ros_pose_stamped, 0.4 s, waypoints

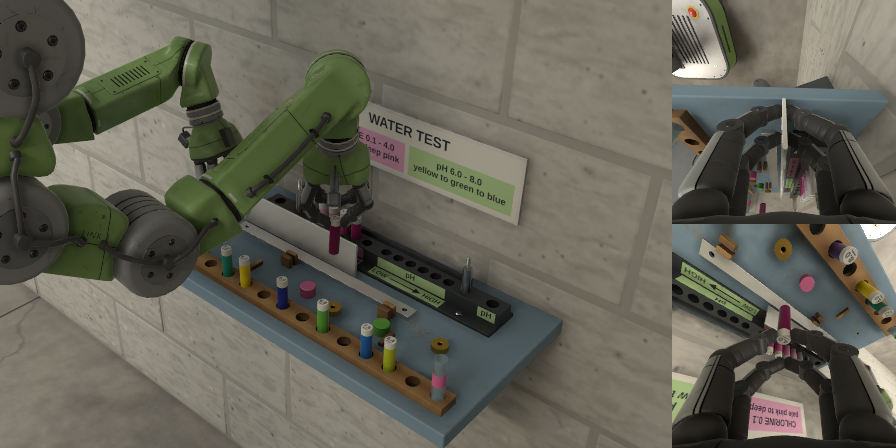R 544 -180 134, 26 23 -94, -65 76 1, 10, tips 19 -13 146, 18 13 146, -18 6 144, -18 -6 144. L 577 86 24, 0 -37 -93, 100 0 0, 0, tips 18 6 146, 18 -8 146, -18 -7 146, -18 6 146. Base. Camera -230 -861 770, 63 56 -54, 66 -75 1
right_pose: {position: {x: 0.5438, y: -0.1796, z: 0.1342}, orientation: {x: -0.341, y: 0.923, z: 0.065, w: 0.167}}
right_gripper: {position: 0.0105}
right_thumb: {thumb_x: 0.0187, thumb_y: -0.0131, thumb_z: 0.1462}
right_index: {index_x: 0.0184, index_y: 0.0134, index_z: 0.1456}
right_middle: {middle_x: -0.0184, middle_y: 0.0059, middle_z: 0.1440}
right_ring: {ring_x: -0.0184, ring_y: -0.0056, ring_z: 0.1440}
left_pose: {position: {x: 0.5771, y: 0.0863, z: 0.0245}, orientation: {x: 0.693, y: 0.696, z: -0.133, w: 0.135}}
left_gripper: {position: 0.0000}
left_thumb: {thumb_x: 0.0184, thumb_y: 0.0063, thumb_z: 0.1463}
left_index: {index_x: 0.0184, index_y: -0.0075, index_z: 0.1458}
left_middle: {middle_x: -0.0184, middle_y: -0.0073, middle_z: 0.1457}
left_ring: {ring_x: -0.0184, ring_y: 0.0065, ring_z: 0.1461}
base: {forward: 0.0000, left: 0.0000, turn_left: 0.000}

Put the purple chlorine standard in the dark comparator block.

right_pose: {position: {x: 0.6302, y: -0.1565, z: 0.1342}, orientation: {x: -0.345, y: 0.921, z: 0.064, w: 0.170}}
right_gripper: {position: 0.0000}
right_thumb: {thumb_x: 0.0187, thumb_y: -0.0033, thumb_z: 0.1417}
right_index: {index_x: 0.0184, index_y: -0.0019, index_z: 0.1393}
right_middle: {middle_x: -0.0184, middle_y: -0.0036, middle_z: 0.1397}
right_ring: {ring_x: -0.0184, ring_y: 0.0038, ring_z: 0.1398}
left_pose: {position: {x: 0.5765, y: 0.0866, z: 0.0245}, orientation: {x: 0.693, y: 0.695, z: -0.134, w: 0.136}}
left_thumb: {thumb_x: 0.0184, thumb_y: -0.0116, thumb_z: 0.1372}
left_index: {index_x: 0.0184, index_y: 0.0186, index_z: 0.1307}
left_middle: {middle_x: -0.0184, middle_y: 0.0195, middle_z: 0.1289}
left_ring: {ring_x: -0.0184, ring_y: -0.0214, ring_z: 0.1282}
base: {forward: 0.0001, left: -0.0004, turn_left: 0.000}
